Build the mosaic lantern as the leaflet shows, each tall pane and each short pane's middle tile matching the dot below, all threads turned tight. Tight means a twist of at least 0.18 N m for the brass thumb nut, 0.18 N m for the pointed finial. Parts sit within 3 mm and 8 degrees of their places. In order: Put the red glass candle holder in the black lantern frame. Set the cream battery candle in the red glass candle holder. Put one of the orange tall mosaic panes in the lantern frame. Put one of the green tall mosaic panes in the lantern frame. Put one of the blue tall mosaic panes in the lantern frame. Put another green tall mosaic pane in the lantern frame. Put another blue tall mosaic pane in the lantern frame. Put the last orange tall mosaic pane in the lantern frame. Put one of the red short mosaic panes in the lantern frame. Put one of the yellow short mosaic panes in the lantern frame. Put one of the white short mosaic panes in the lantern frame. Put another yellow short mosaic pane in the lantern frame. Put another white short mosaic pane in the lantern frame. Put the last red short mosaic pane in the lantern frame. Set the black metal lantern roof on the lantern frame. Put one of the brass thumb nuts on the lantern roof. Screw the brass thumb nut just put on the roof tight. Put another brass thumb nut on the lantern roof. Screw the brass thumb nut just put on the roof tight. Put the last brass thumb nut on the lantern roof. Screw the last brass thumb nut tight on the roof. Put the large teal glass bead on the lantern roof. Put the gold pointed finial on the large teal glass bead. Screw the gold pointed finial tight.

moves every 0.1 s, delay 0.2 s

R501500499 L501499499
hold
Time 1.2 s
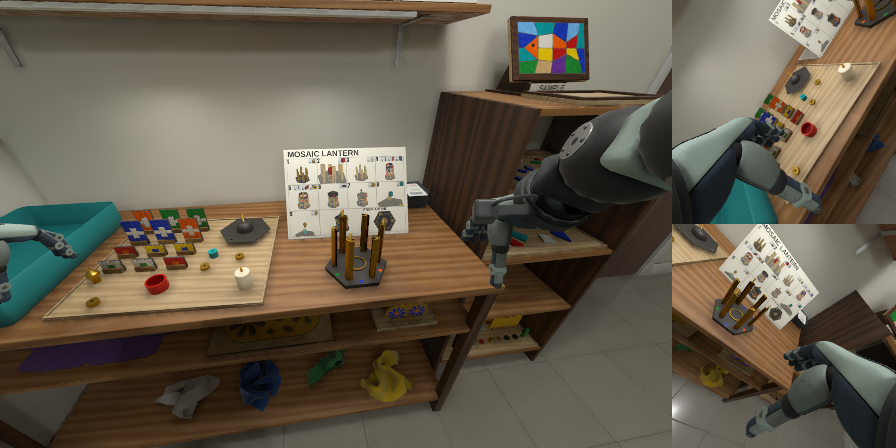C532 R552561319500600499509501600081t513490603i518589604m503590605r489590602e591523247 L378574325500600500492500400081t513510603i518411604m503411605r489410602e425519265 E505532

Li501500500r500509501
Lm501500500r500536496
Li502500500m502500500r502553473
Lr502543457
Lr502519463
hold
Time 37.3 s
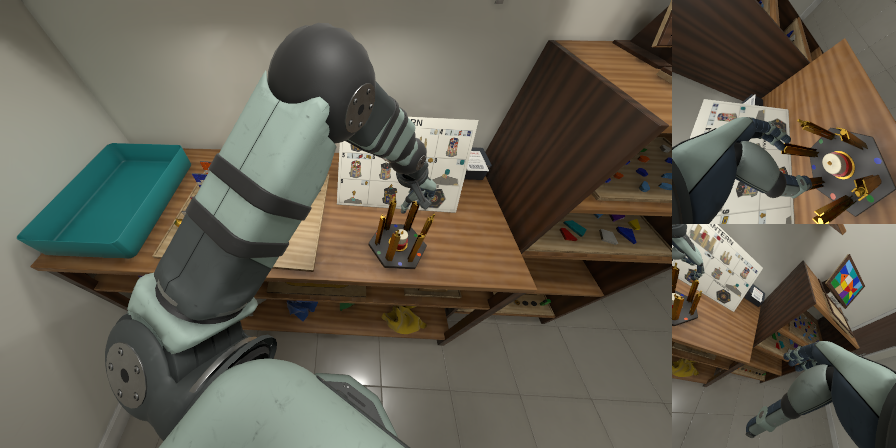C553 R600567269500600500554500584081t513490603i518589604m503590605r489590602e600528186 L549623355486599499415488448048t513492605i520431605m505430605r491466555e496528304 E533553

B535524472
B539525470
B535523472
B525517479
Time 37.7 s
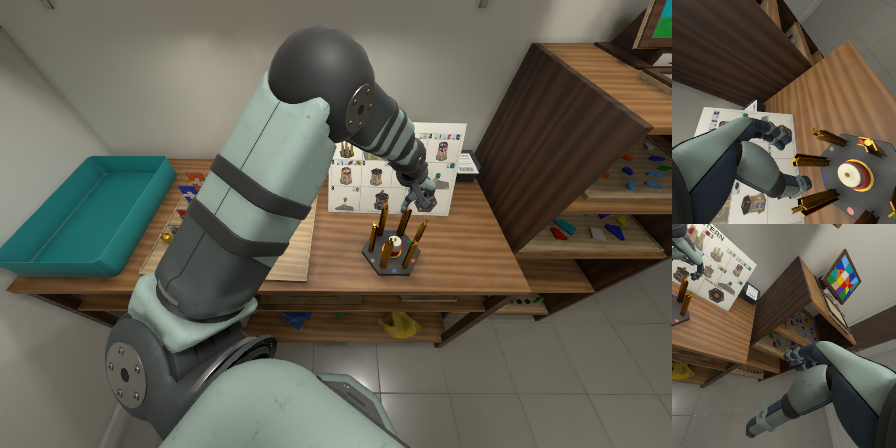C552 R599567270500600500554500584081t513490603i518589604m503590605r489590602e600527189 L549623356487599500415488448048t513492605i520431605m505430605r491466555e497528308 E533553

B512508489
hold
hold
hold
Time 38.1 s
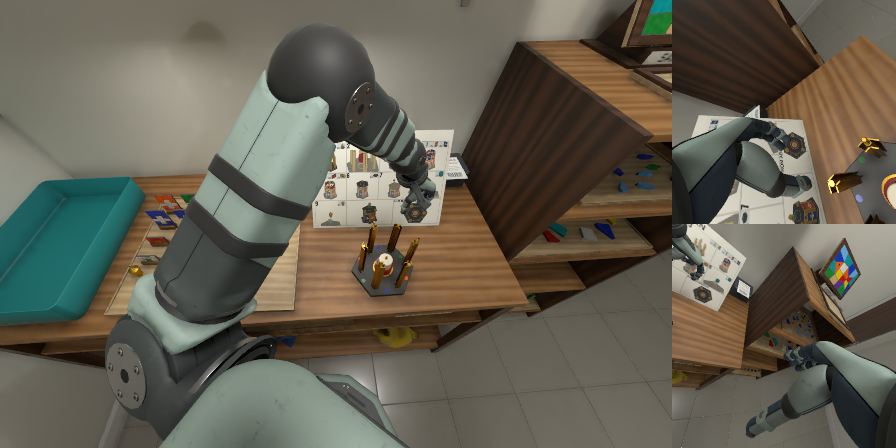C553 R599567268500600499554500584081t513490603i518589604m503590605r489590602e600528182 L548624353486599499415488448048t513492605i520431605m505430605r491466555e495527300 E533553

hold
hold
hold
hold
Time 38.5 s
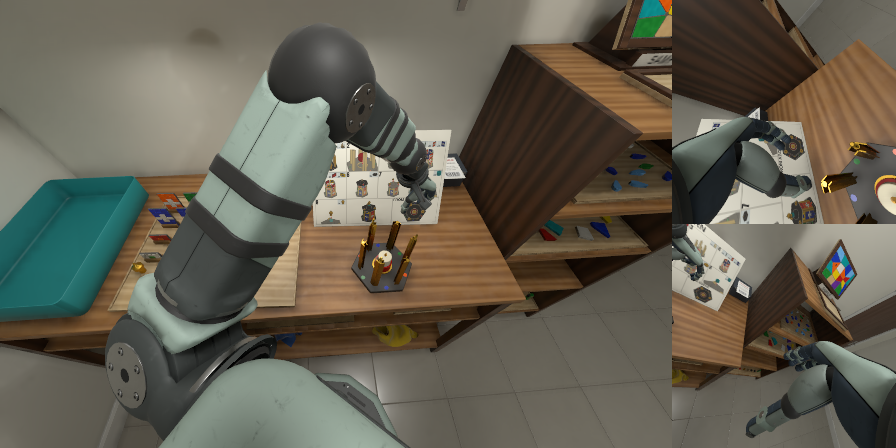C553 R600567269500600500554500584081t513490603i518589604m503590605r489590602e600527186 L549624355486599499415488448048t513492605i520431605m505430605r491466555e496528304 E533553

hold
hold
L487500501500498500500t500499500i500501500m500501500
L473501504500495500500t500496500i500505500m500505500
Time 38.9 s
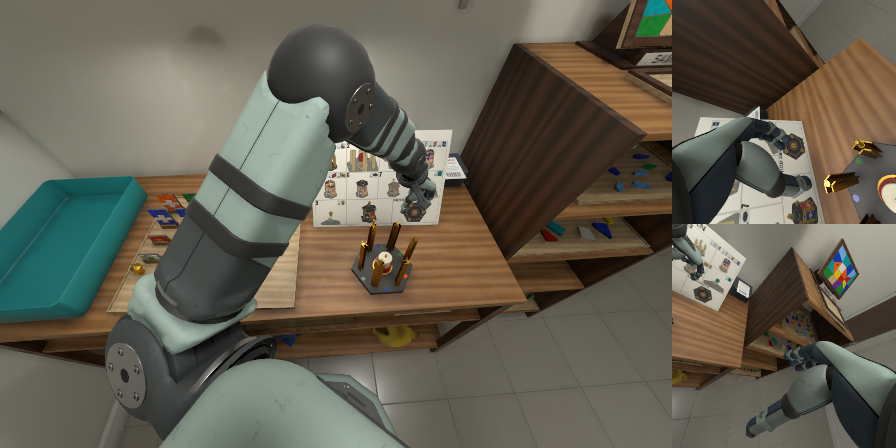C553 R599567269500600500554500584081t513490603i518589604m503590605r489590602e600528186 L549623355486599499415488448048t513492605i520431605m505430605r491466555e496528304 E533553

L459500506501491499500t500492500i500508500m500508500
L448499506501489499500t500490500i500510500m500510500
L442499506501488499500t500489500i500505500m500505500
L440500507501488499500t500496500i500506500m500506500
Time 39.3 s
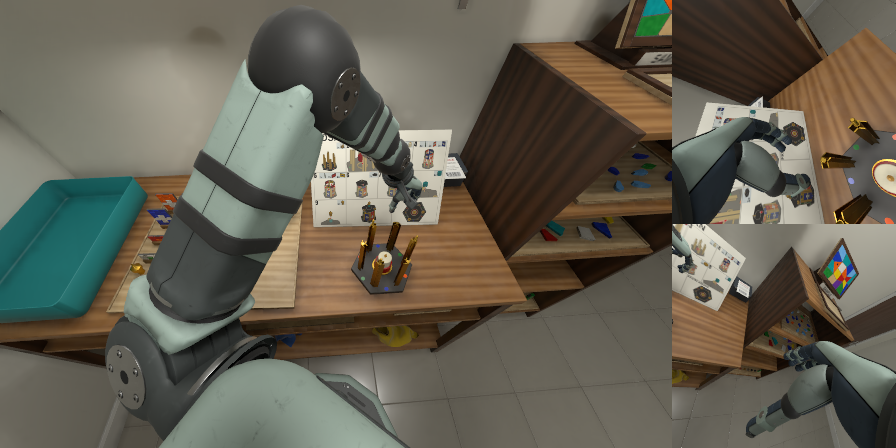C553 R599567269500600500554500584081t513490603i518589604m503590605r489590602e600528185 L535624356487599499421489440037t513486605i520437605m505437606r491466555e488523303 E533553

L441500508501488499500t500496500i500505500m500505500
L441500508501488499500t500498499i499502499m500502499
L441502507501488500500t500491498i499504499m500504498r500500499
L441503507501488500500t499498500i500501500m500501500r501500500
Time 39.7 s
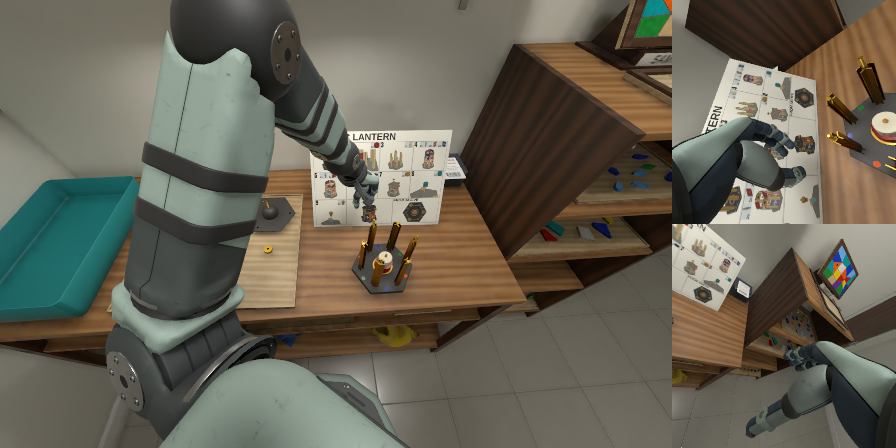C553 R600567269500600500554500584081t513490603i518589604m503590605r489590602e600528186 L510624360489599499433492426022t513479605i520444605m505444606r491466555e475518305 E533553

L445504506501489500500t500497499i500502500m500502500r500500499
L451506505501490500500t501492498i499505499m500505499r500500498
L454508506501490500500t500502500i500499500m500499500r500500501
L455509506501490500500r500500501
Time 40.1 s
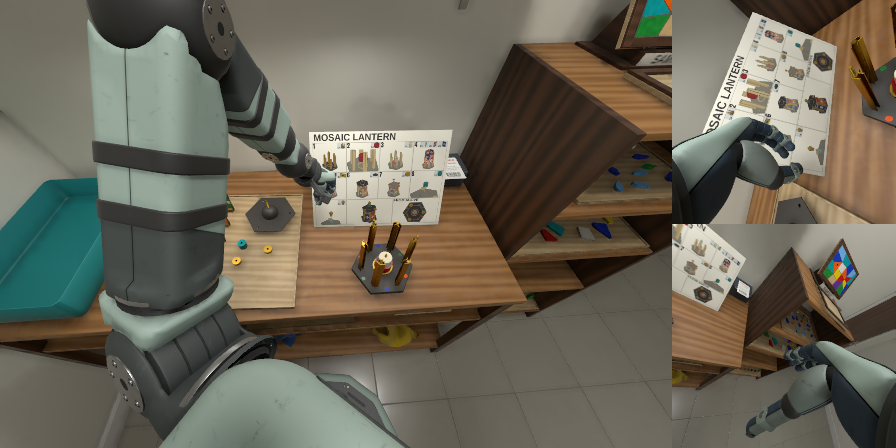C553 R600567269500600500554500584081t513490603i518589604m503590605r489590602e601528186 L485625363490600498447494415015t513474604i520446605m505446605r492466555e463517307 E533553

L456509505501491500500t499506502m500497501
L455509505501491500500
L454509505501491500500
L454509505501491500500
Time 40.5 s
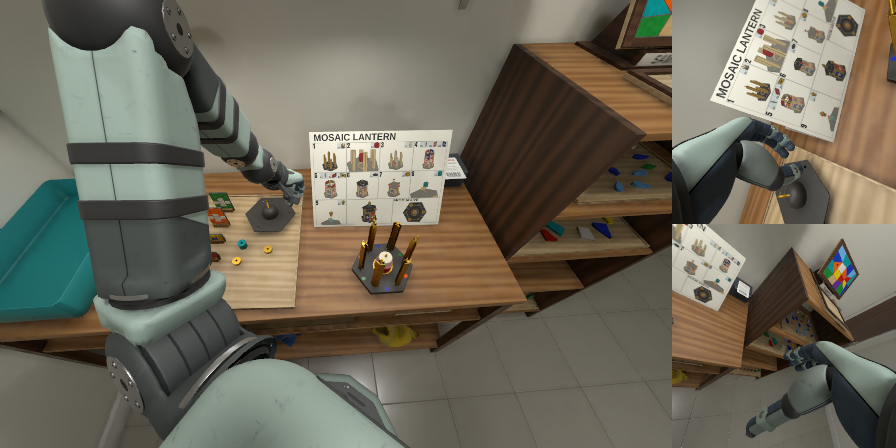C553 R600567269500600500554500584081t513490603i518589604m503590605r489590602e601528186 L465629366491600498460495408019t513476604i520445605m505445605r492466555e452520311 E533553

L455509505502490500500
L455509505502490500500
L456509505501491500500
L456509505501491500500
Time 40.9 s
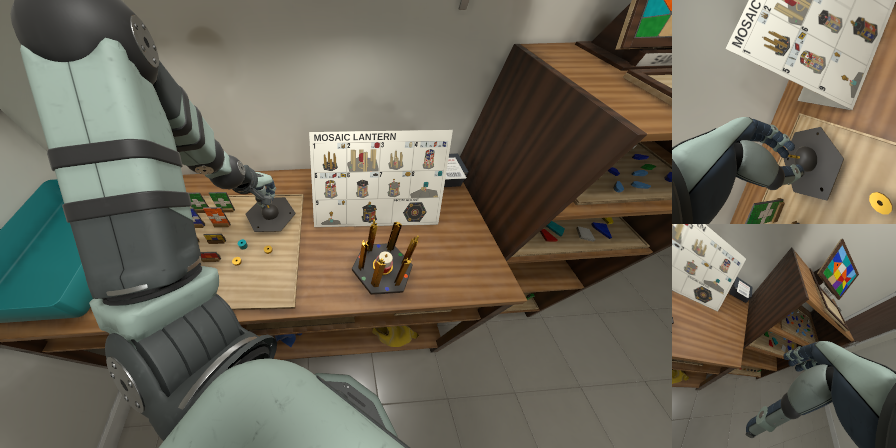C553 R600567269500600500554500584081t513490603i518589604m503590605r489590602e601528186 L445634369491600499474497403019t512477605i520445605m505445605r492466555e442524313 E533553

L456509505501490500500
L455509505501490501500
L454509504501491501500
L457509504501491500500
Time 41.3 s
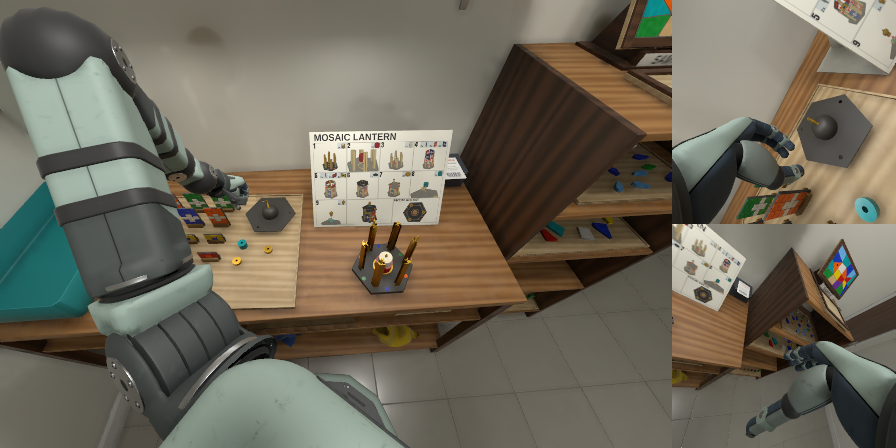C553 R600567269500600500554500584081t513490603i518589604m503590605r489590602e601528186 L425638371492600499489498401019t512477605i520445605m505445605r492466555e433530315 E533553

L465512503501492500500
L474514502501494501500
L486515501501497501500
L496515500
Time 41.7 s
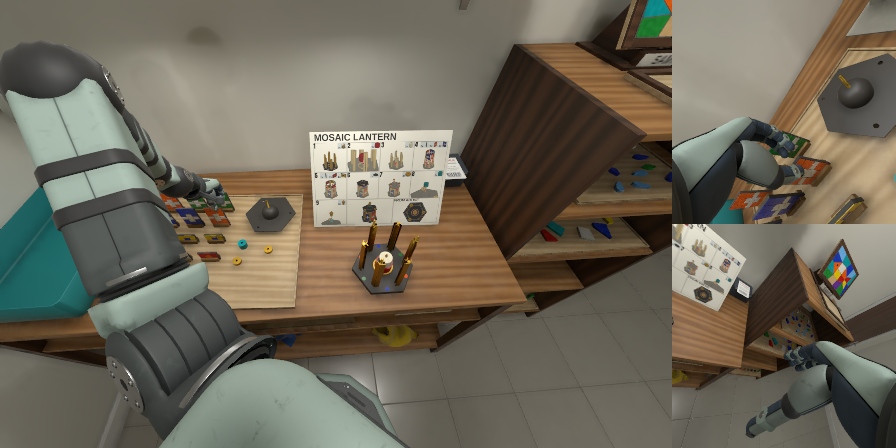C553 R600567269500600500554500584081t513490603i518589604m503590605r489590602e601528186 L408643373492600499501499400019t512477605i520445605m505445605r492466555e426537316 E533553

L500509499
hold
hold
hold
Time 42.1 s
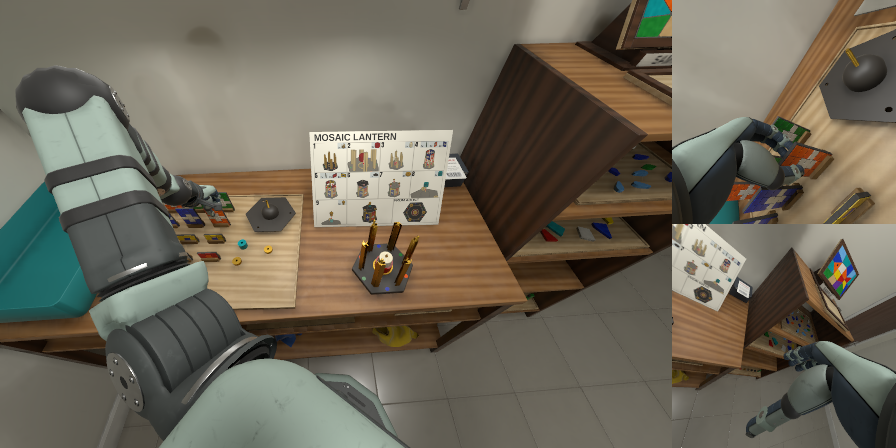C553 R600567269500600500554500584081t513490603i518589604m503590605r489590602e601528186 L405648374491600500503500400019t512477605i520445605m505445605r492466555e424541317 E533553

hold
hold
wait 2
L502499498
hold
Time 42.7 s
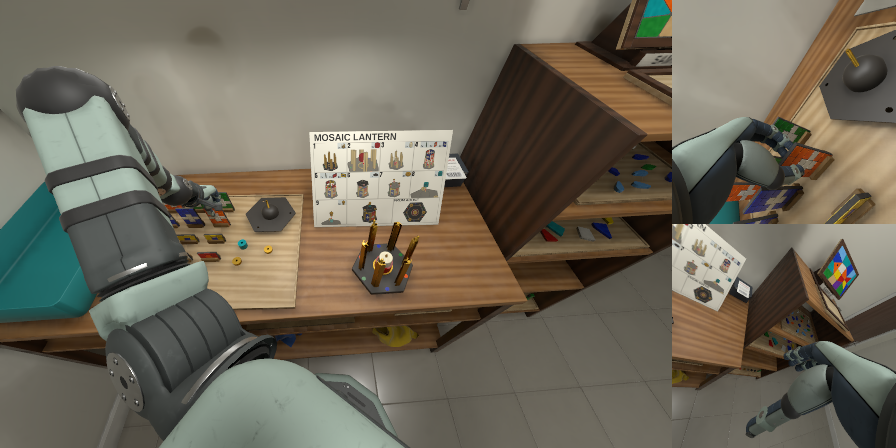C553 R600567269500600500554500584081t513490603i518589604m503590605r489590602e601528186 L406648374491600500503500400019t512477605i520445605m505445605r492466555e424541318 E533553

hold
hold
L500502501501500500500t500495499i500502500m500503500
L500504502t500494499i500504500m500505500
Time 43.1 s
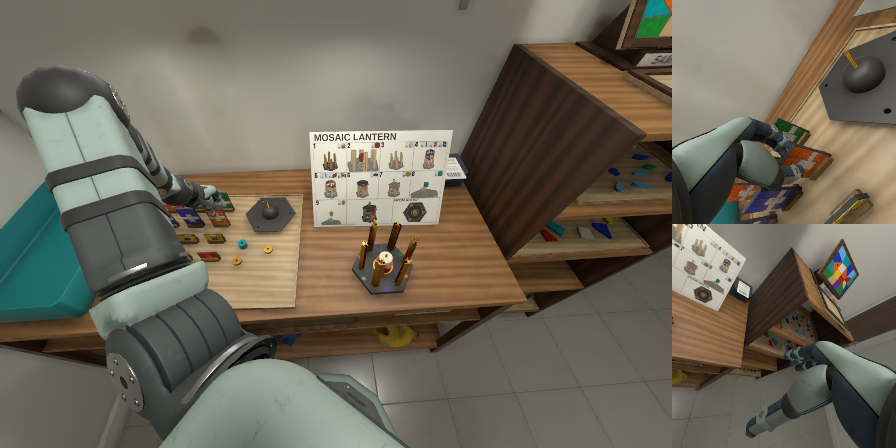C553 R600567269500600500554500584081t513490603i518589604m503590605r489590602e601528186 L406648374491600500503500400019t512477605i520445605m505445605r492466555e424540318 E533553

L500502501t500494500m500505500
Li500504500m500505500
Lt500497500i500504500m500505500
Lt500496500i500504500m500505500
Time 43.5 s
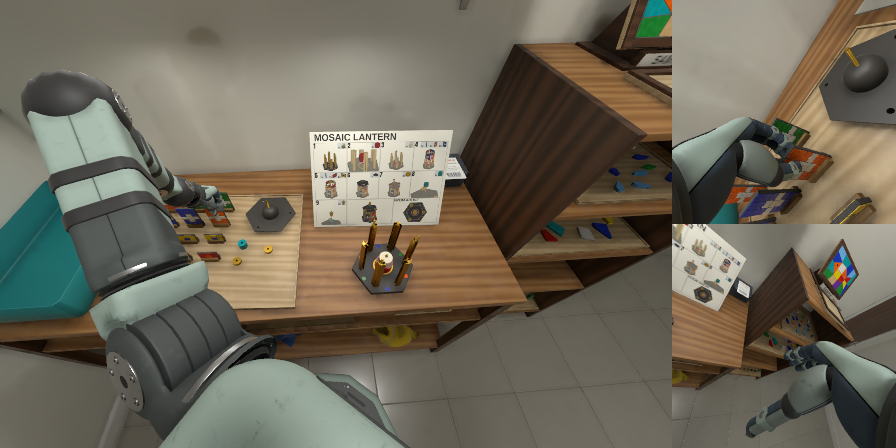C553 R600567269500600500554500584081t513490603i518589604m503590605r489590602e601528186 L406650375491600500503501400008t513471604i520449605m505451605r492466555e424542318 E533553

L500499499t500495500i500504500m500505500
Lt500501500i500504500m500500499
Li500505500m500500499
Lt501492497i500501499m499504498
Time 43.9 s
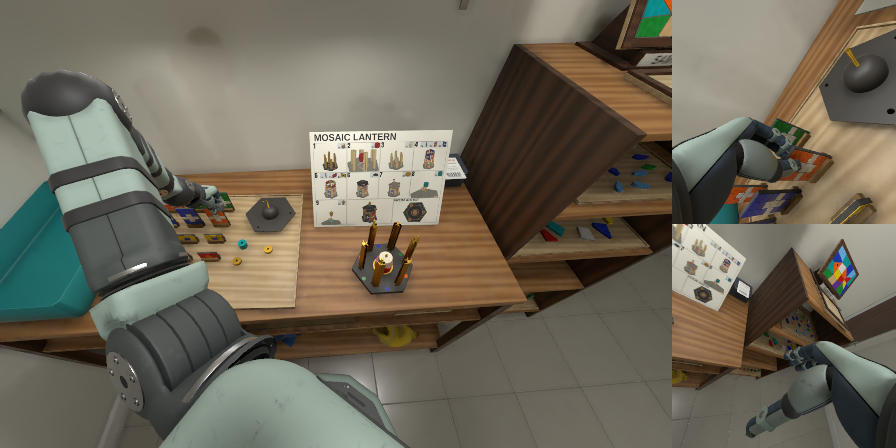C553 R600567269500600500554500584081t513490603i518589604m503590605r489590602e601528186 L406649375491600501503501400004t512470605i520453605m506454606r492466555e423542318 E533553

Lt502483494i499503498m499508497r500500498
L501498498t502476491i498507497m499511496
L502489498500501500500t502477491i498509496m499511495r500500497
L507479497500503500500t502479491i498510496m499512494
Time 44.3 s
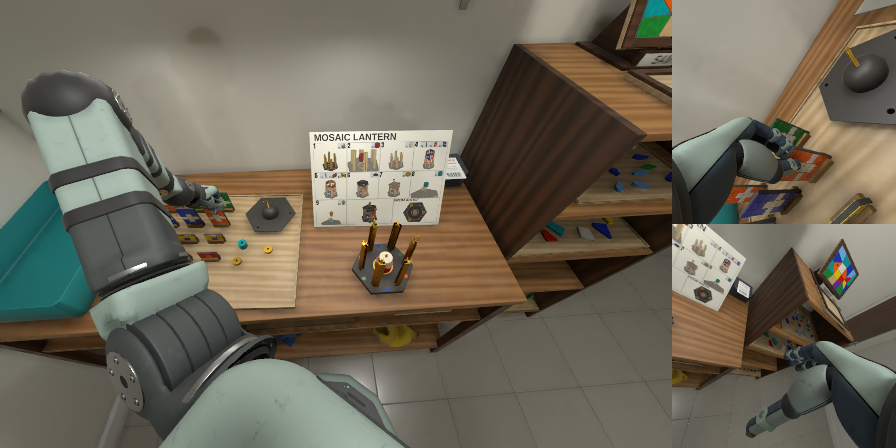C553 R600567269500600500554500584081t513490603i518589604m503590605r489590602e601528186 L406649375491600500503501400001t513468604i520454605m505454606r492466554e424542318 E533553

L522474492499511500500r500500498e510477490
L539472487498520500500r500500498
L547471484498524500500m501512493r500500498
L550471483498526500500e528474491
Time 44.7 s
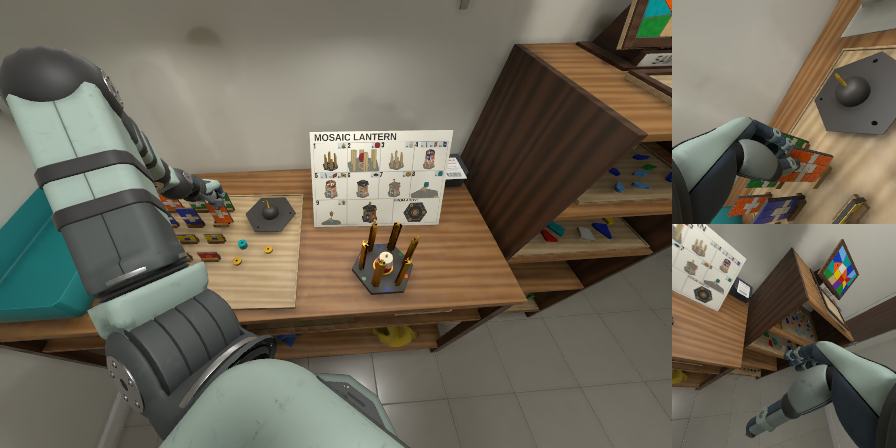C553 R600567269500600500554500584081t513490603i518589604m503590605r489590602e601528186 L416639372491600500486499401000t513467604i521454605m503455606r492466551e428532314 E533553

L553471482497527501500r500500498e535476492
L553471482497527501500e534477489
L553470483497527501500e529479485
L553470482497527501500r500499499
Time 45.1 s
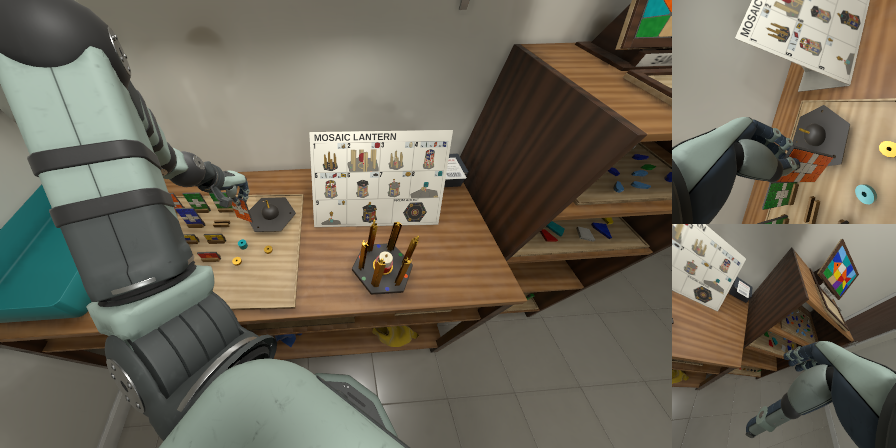C553 R600567269500600500554500584081t513490603i518589604m503590605r489590602e601528186 L438627364489599501448495415000t513467605i521454605m504455606r492466549e442521310 E533553

L552471482498527501500
L552472482498527502500
L554474482498527502500
L555478482498528502500r500499499
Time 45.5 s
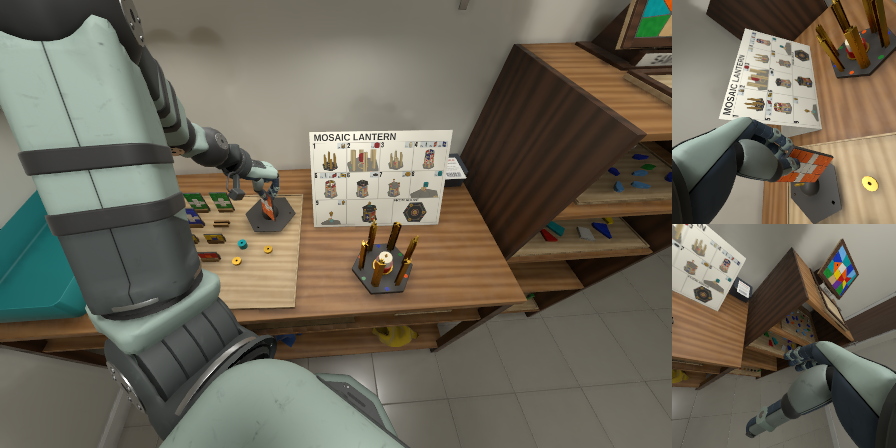C553 R600567269500600500554500584081t513490603i518589604m503590605r489590602e601528186 L462614357487599502418490443000t513467605i521454605m504455606r492465548e454513301 E533553

L556483481499529502500
L556489481499529502500
L557495481499530503500
L557498481500530503500
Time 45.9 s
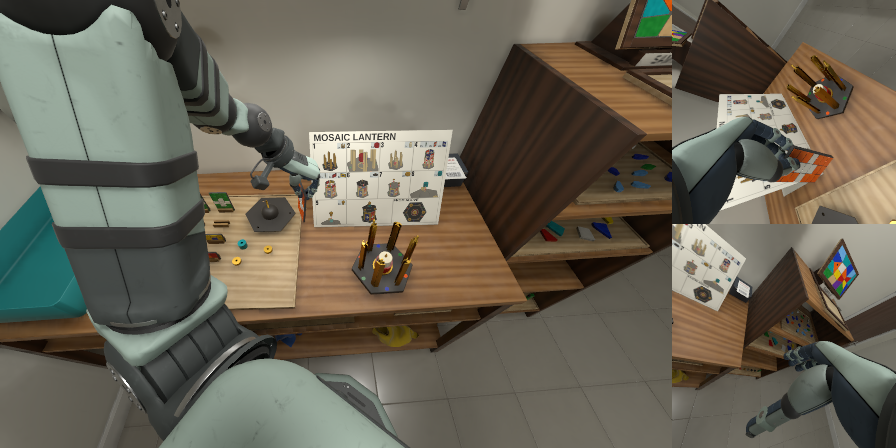C553 R600567269500600500554500584081t513490603i518589604m503590605r489590602e601528186 L487607349484599506402486484000t513467605i521454605m504455606r492464547e466510296 E533553

L557499480500529502500
L555500480500528502500t501479491i497511495m500513493
L543504485501523502500
L530509489501516501500m499512493
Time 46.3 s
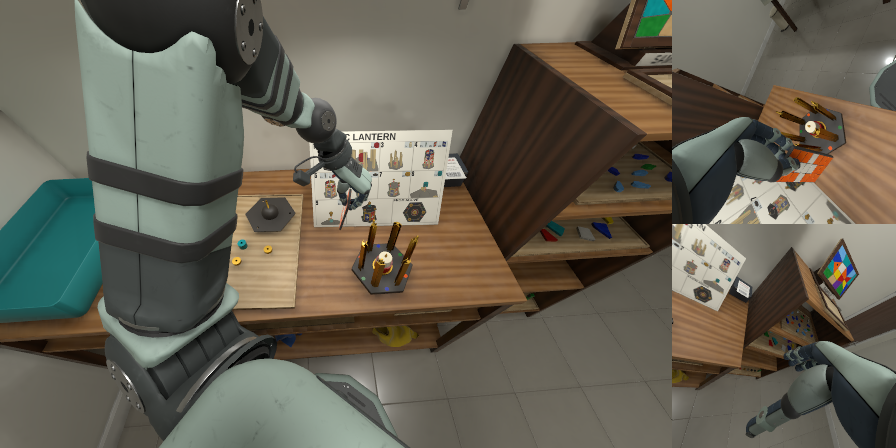C553 R600567269500600500554500584081t513490603i518589604m503590605r489590602e600528186 L512607341484598513406481529000t513467605i520454605m505455606r492464547e479513295 E533553

L514513494500508500500i497509496m496510494
L502515498
L498510500m499512493
hold
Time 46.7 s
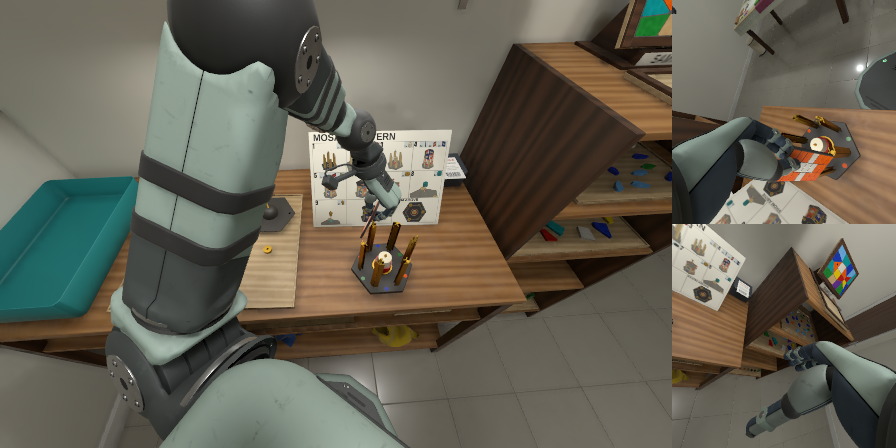C553 R600567269500600500554500584081t513490603i518589604m503590605r489590602e600528186 L521613338485598516412479543001t512468605i519454605m503455605r492464547e485517298 E533553

hold
Lm501513493
hold
hold
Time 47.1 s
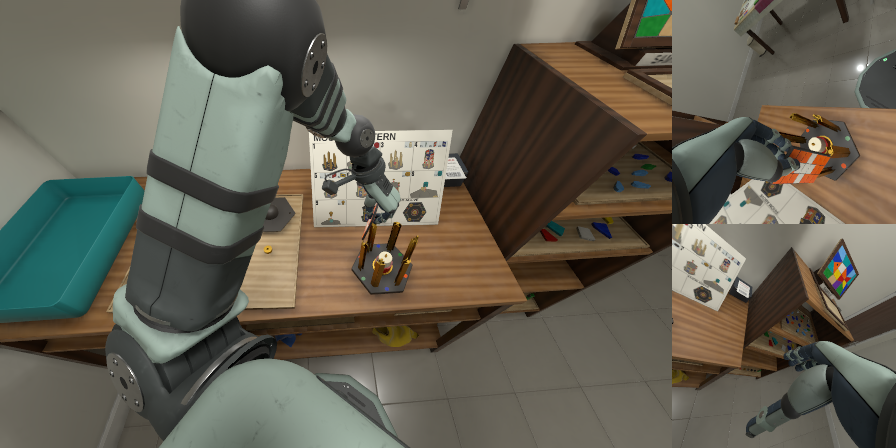C553 R600567269500600500554500584081t513490603i518589604m503590605r489590602e600528186 L521614338485598516412479543000t512468605i518454605m504455605r492464547e486517298 E533553

Lt500479491m498511494
hold
hold
hold
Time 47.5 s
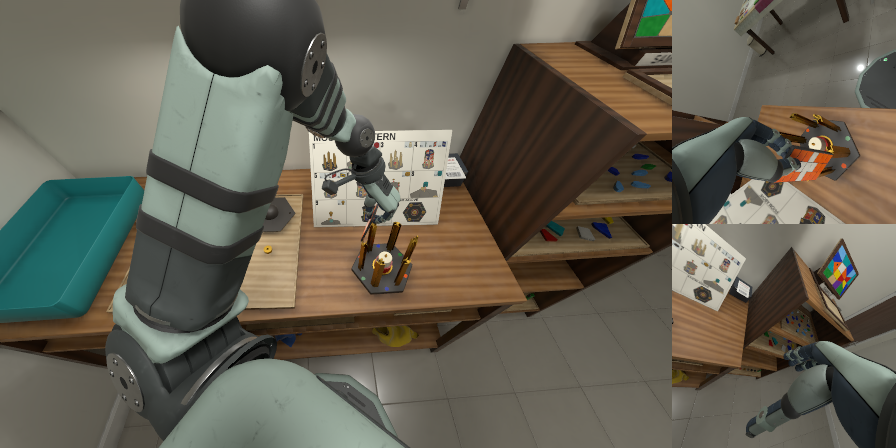C553 R600567269500600500554500584081t513490603i518589604m503590605r489590602e600528186 L521614338485598516412479543001t513468605i519454605m508455605r492464547e486517298 E533553

L498500500
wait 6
L501501499502503501500
L503502498504506503500
L504502498505507504500i499509496m497512493
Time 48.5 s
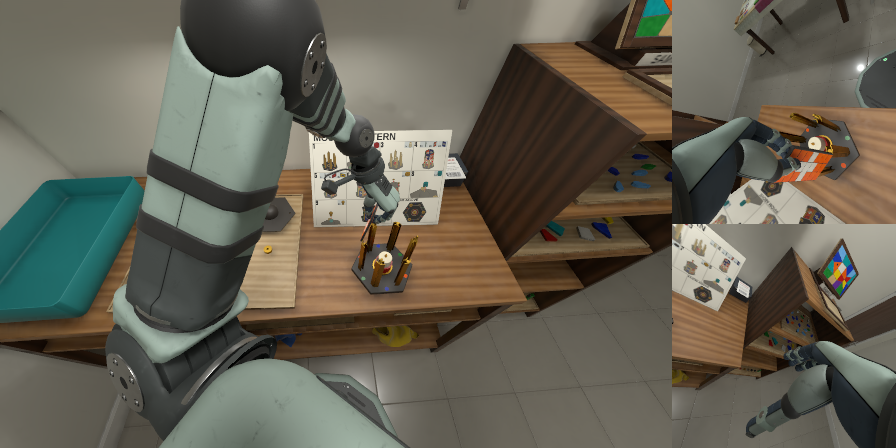C553 R600567269500600500554500584081t513490603i518589604m503590605r489590602e600528186 L521614338485597517412479543001t513468605i519454605m507455605r492464547e486518298 E533553

L504502498505506503500
L503502497503503502500
L502502497m502513492
L502502498
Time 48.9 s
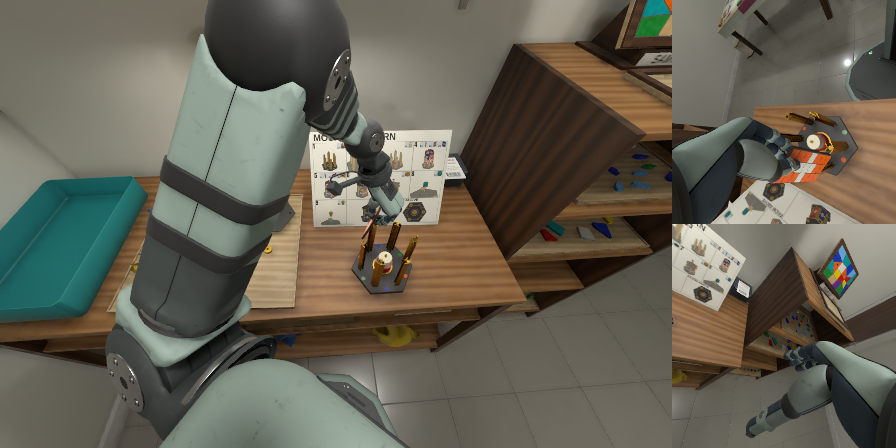C553 R600567269500600500554500584081t513490603i518589604m503590605r489590602e600528186 L523615338482595525418472549000t512468605i519454605m502456605r492464547e491518295 E533553

L502502498
L502502498
L501501498500500499500
L497500500499500496500
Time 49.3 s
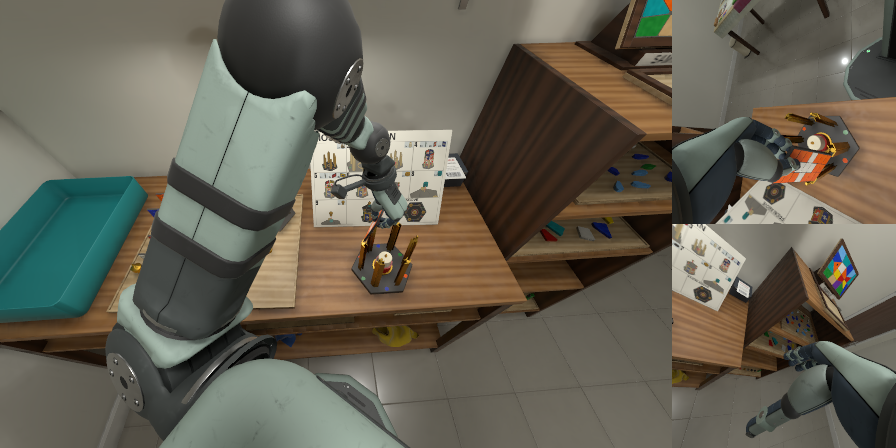C553 R600567269500600500554500584081t513490603i518589604m503590605r489590602e600528186 L524616337481595525418471549000t513468605i519454605m504456605r492464547e492519295 E533553

L492501503497500493500
L489502505495500490500
L488502505494500488500t499479491
L489503504494500488500
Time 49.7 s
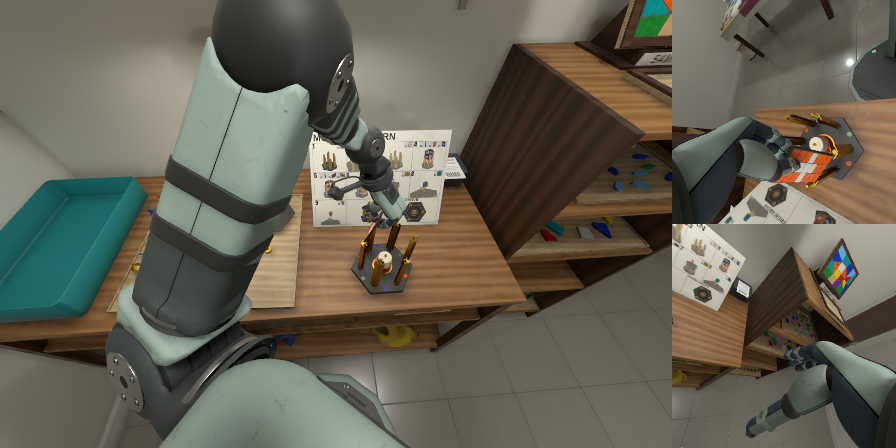C553 R600567269500600500554500584081t513490603i518589604m503590605r489590602e600528186 L523617338489597522416479550000t513468605i519454605m504456605r492464547e487519300 E533553

L490503503495500490500
L494501502
L498500500500500498500
hold
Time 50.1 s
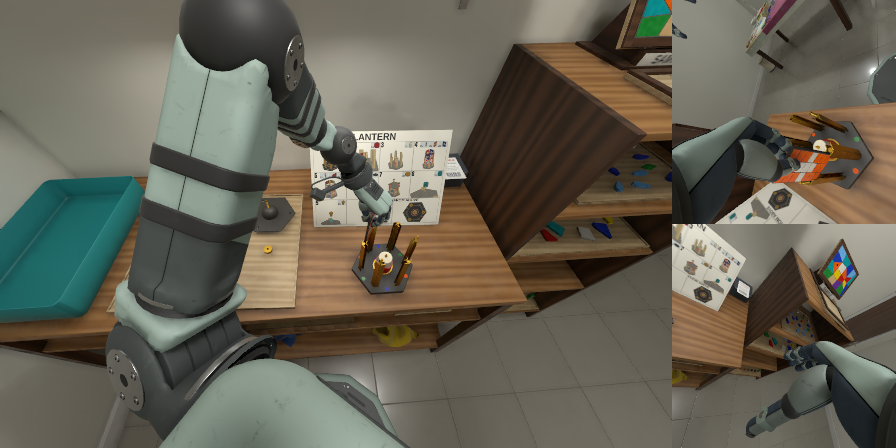C553 R600567269500600500554500584081t513490603i518589604m503590605r489590602e601528185 L520619339504599514414497551000t512468605i519454605m504456605r492464547e479521307 E533553

L499499499500500500500
L499499499
hold
hold
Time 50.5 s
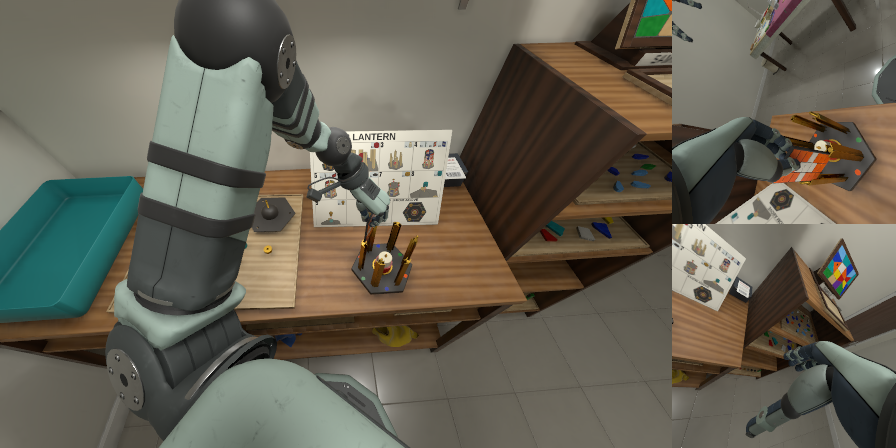C553 R600567269500600500554500584081t513490603i518589604m503590605r489590602e600528186 L520619339505599514414497551000t512468605i519454605m504456605r492464547e479521308 E533553

hold
L499510499
L498521499
L498527500
L499530500
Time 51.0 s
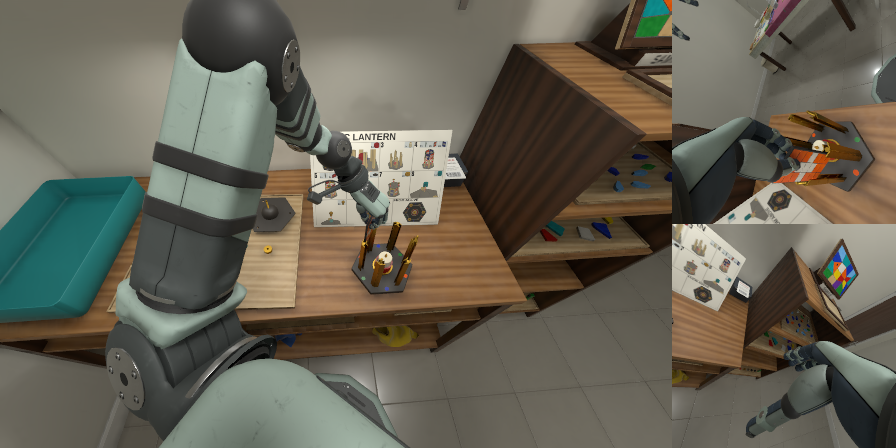C553 R600567269500600500554500584081t513490603i518589604m503590605r489590602e600528186 L519623339505599514414497551000t512468605i519454605m504456605r492464547e480524310 E533553

L499532499
L499534499t498480491i499508497
L499532499
L498528499
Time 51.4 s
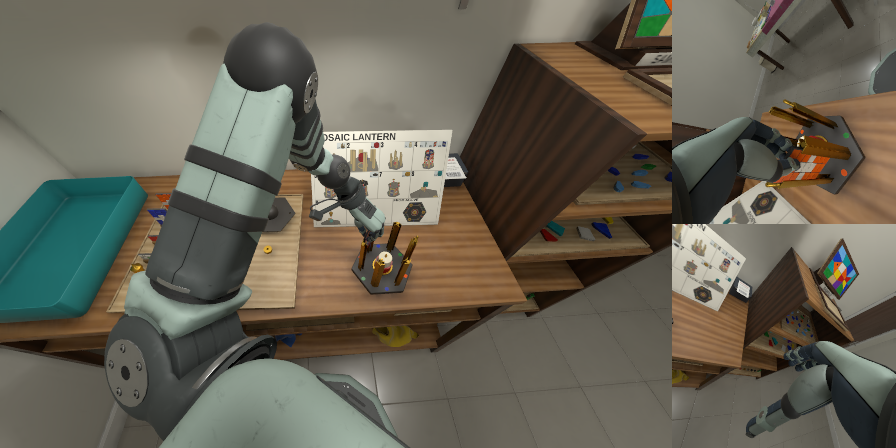C553 R600567269500600500554500584081t513490603i518589604m503590605r489590602e600528186 L519638339505599514414497551000t512468605i520454605m504456605r492464547e483533317 E533553

L498519500
L499512500
hold
L498501499
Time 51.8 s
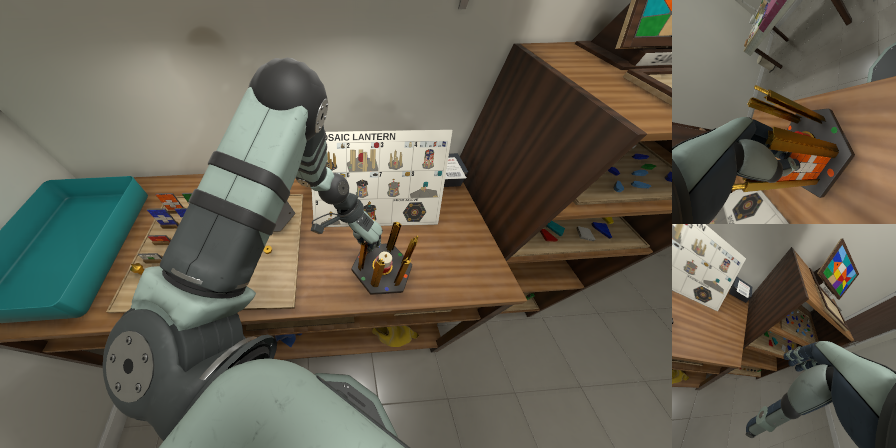C553 R600567269500600500554500584081t513490603i518589604m503590605r489590602e600528185 L519648339505599514414497551001t512468605i520454605m504456605r492464547e485540321 E533553

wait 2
Lt499485494i498506497m500510494
L499500500t499495498i499502499m500504498
Lt500501500i501500500m499500500
Li501499500m499500500
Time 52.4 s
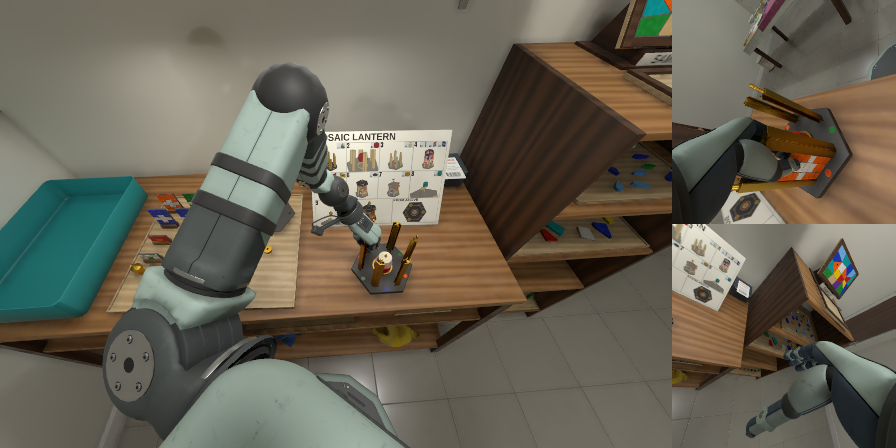C553 R600567269500600500554500584081t513490603i518589604m503590605r489590602e600528186 L519648339505599514414497551002t512468605i519453605m505455605r492464547e485541321 E533553

Lm500499500
Lt500501500i500499500
Lt500503500i500497500m500497499
L499498499t500507499i500493500m500492499r500501502
L499490499t500506500i499492500m500491500r500501504
L499479499t500504500i499496500m501494500r500501504
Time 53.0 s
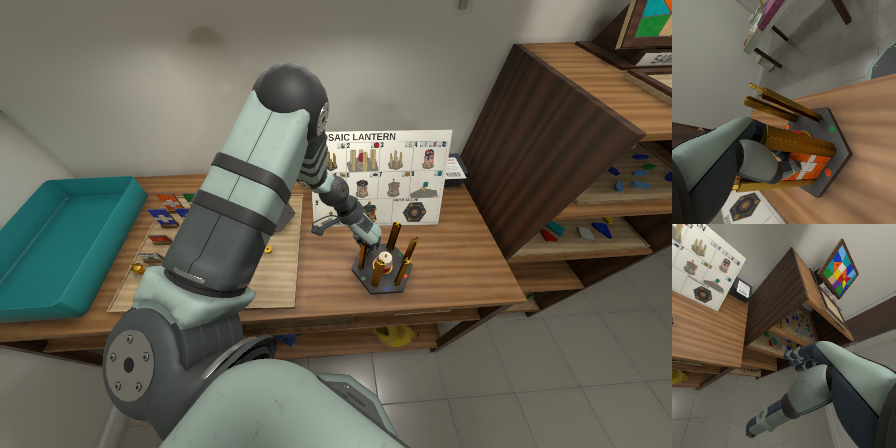C553 R600567269500600500554500584081t513490603i518589604m503590605r489590602e600528186 L519648339505599514414497551008t512472605i520450605m504452605r492464547e485541321 E533553

L499465499r500501505
L497455500500499500500m501500500r500501504
L488454504500494500500r500500503
L476461510499488500500r500500502
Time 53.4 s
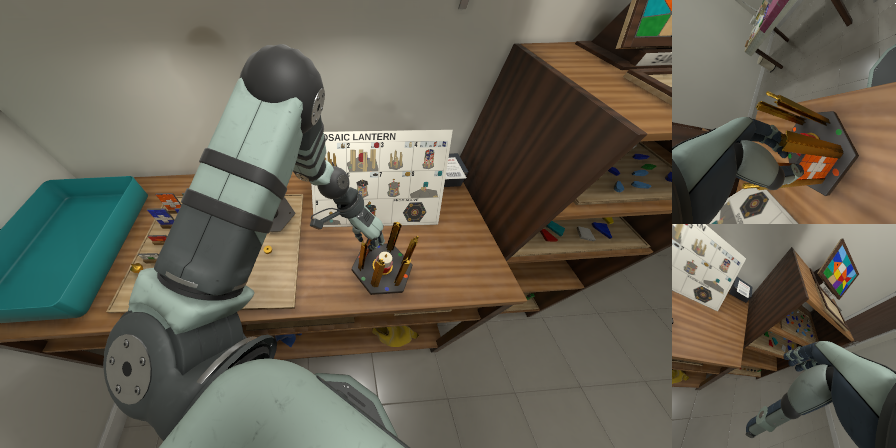C553 R600567269500600500554500584081t513490603i518589604m503590605r489590602e600528185 L519636339505599514414497551019t512476605i520445605m505444605r492466553e482530315 E533553

L461477517499480500500
L450493522499473500500
L445500524499471500500
L444501524499471500500
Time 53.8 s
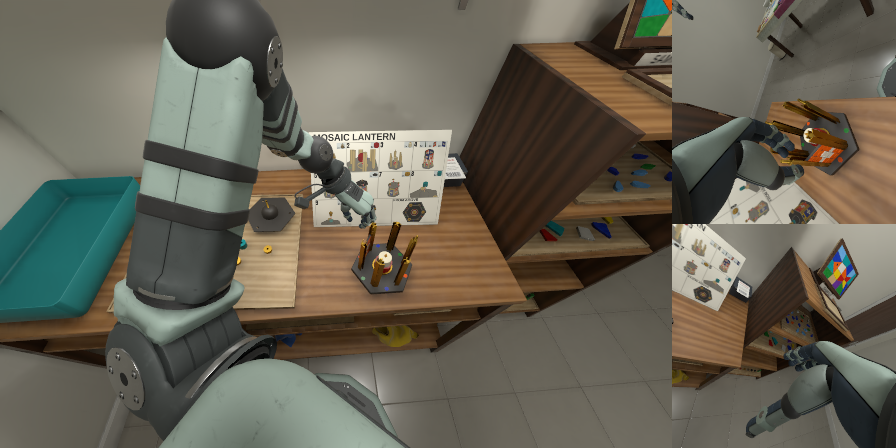C553 R600567269500600500554500584081t513490603i518589604m503590605r489590602e600528186 L506623346502599515404497529019t512477605i520445605m506445605r492466555e470521311 E533553

L444501524499470500500
L446502524499470500500
L449505522500473500500
L453506521500475500500
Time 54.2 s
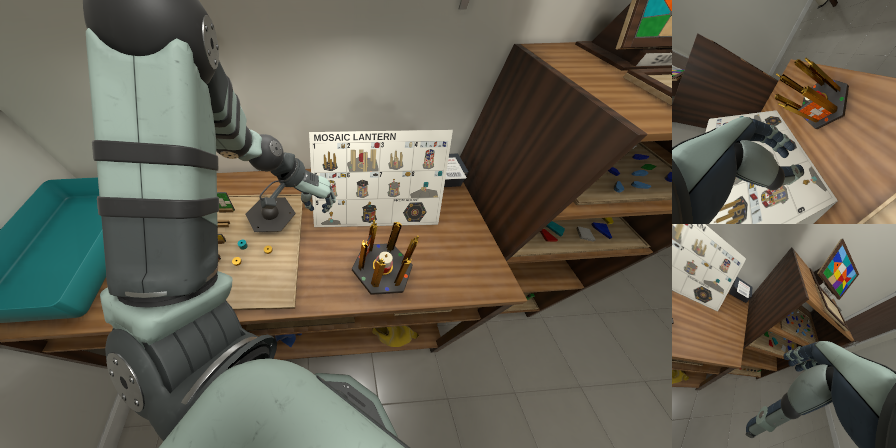C553 R600567269500600500554500584081t513490603i518589604m503590605r489590602e601528186 L482623356496599512401498483019t512477605i520445605m506445605r492466555e456521312 E533553

L456509520500476500500
L459510518500478500500
L459511518500478500500
L458511518500477500500
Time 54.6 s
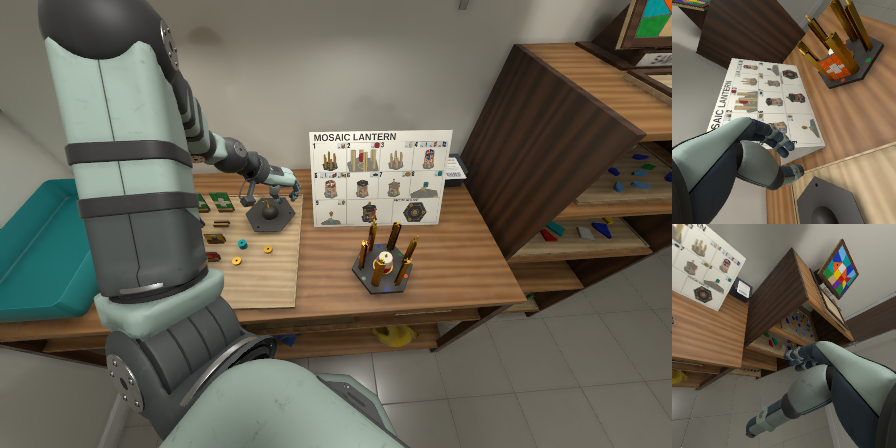C553 R600567269500600500554500584081t513490603i518589604m503590605r489590602e601528186 L461627366493599509415498447019t512477605i520445605m506445605r492466555e447524314 E533553

L458511518500477499500
L458511518500478499500
L458511518500478500500
L458511518501477500500
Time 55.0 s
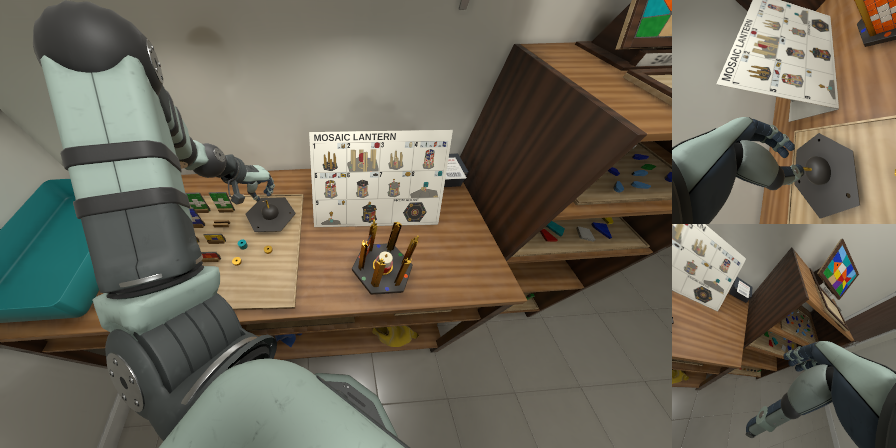C553 R600567269500600500554500584081t513490603i518589604m503590605r489590602e601528186 L442632374491599505438499421019t512477605i520445605m506445605r492466555e440529317 E533553

L459511517501478500500
L459511517500478500500
L458511518500477500500
L459511518501478500500
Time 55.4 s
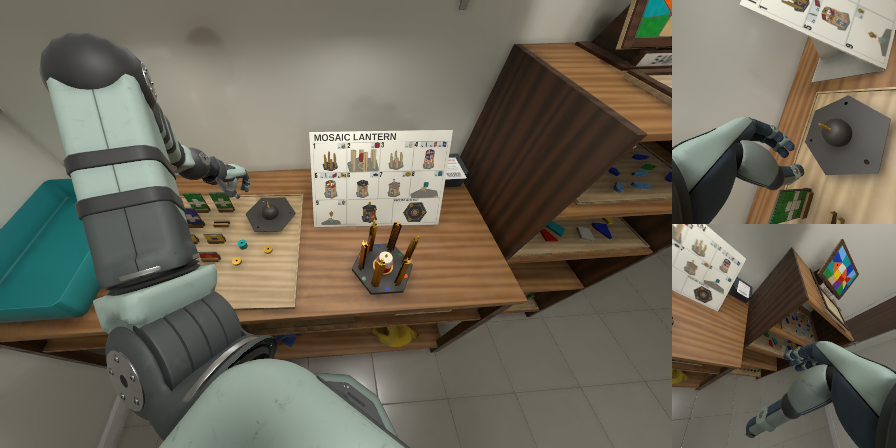C553 R600567269500600500554500584081t513490603i518589604m503590605r489590602e601528186 L424637382491600502468499405019t512477605i520445605m506445605r492466555e434536320 E533553

L466512514501482500500
L475514510500486500500
L487516505500492501500
L496515500501498501500
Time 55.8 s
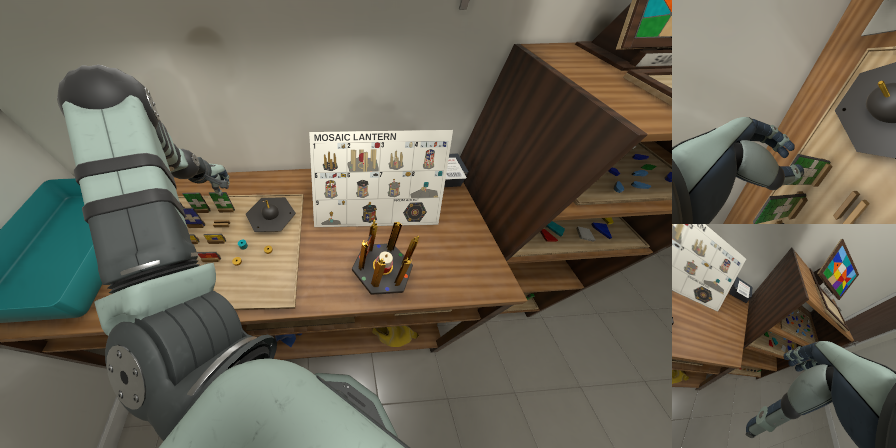C553 R600567269500600500554500584081t513490603i518589604m503590605r489590602e601528185 L407643390491600500499499400019t512477605i520445605m506445605r492466555e429545323 E533553

L500508498
L501502498
hold
L501499499500500500500
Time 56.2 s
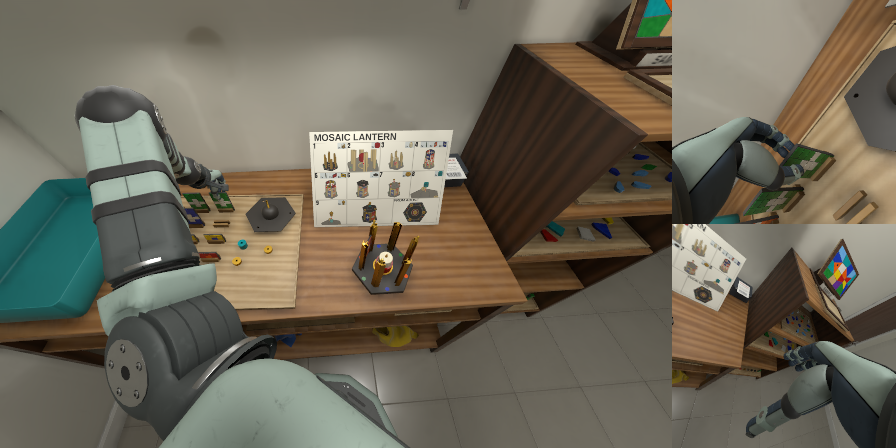C553 R600567269500600500554500584081t513490603i518589604m503590605r489590602e601528185 L405649391491600500503500400019t512477605i520445605m506445605r492466555e428549324 E533553

hold
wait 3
L501498498
hold
hold
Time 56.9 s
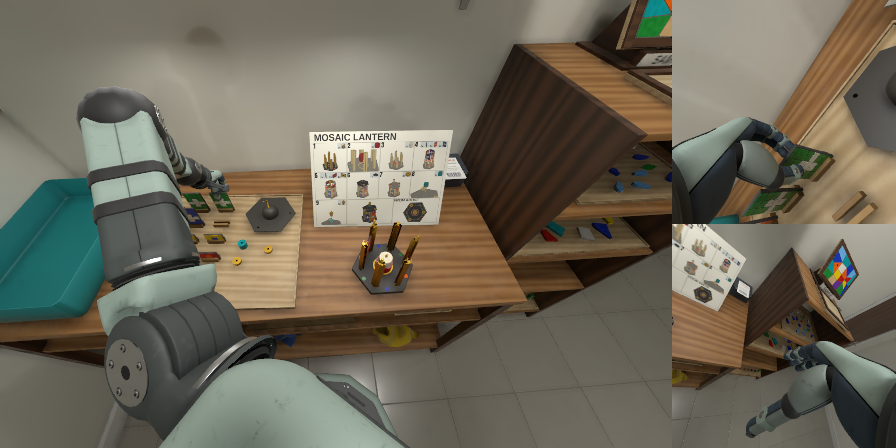C553 R600567269500600500554500584081t513490603i518589604m503590605r489590602e601528186 L405649391491600500503500400019t512477605i520445605m506445605r492466555e429549324 E533553

hold
L500500500t500496500i500502500m500503500
L500502500501500500500t500495500i500504500m500505500
Lt500495500
L501500499t500495500i500504500m500505500
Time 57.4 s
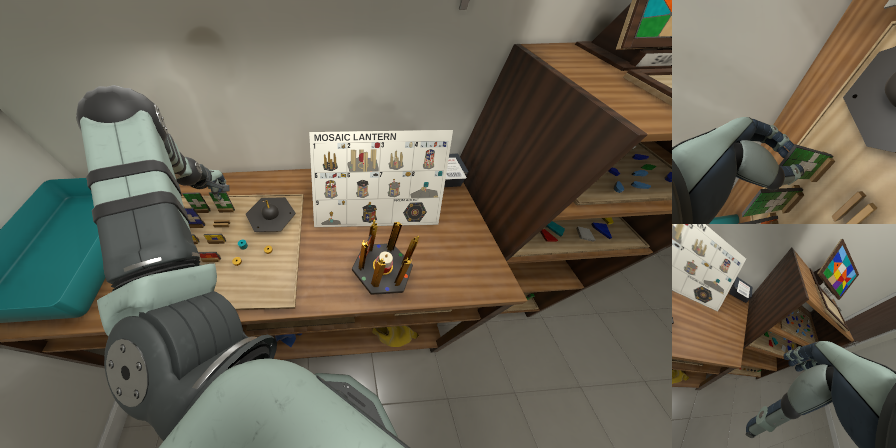C553 R600567269500600500554500584081t513490603i518589604m503590605r489590602e601528186 L405649391491600500503500400016t512475605i520446605m506446605r492466555e428549324 E533553

Lt500495500i500504500m500505500
Lt500495500i500504500m500505500
Lt500495500i500504500m500505500
Lt500500499i500504500m500500499
